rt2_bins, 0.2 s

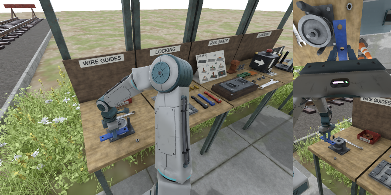R 490 54 910, 1 0 -100, -100 2 -1, 32. Base. Camera 0 109 1504, 70 -38 -60, -48 -88 0

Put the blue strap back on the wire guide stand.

0 153 111 148 128 128 126 205 128 128 128
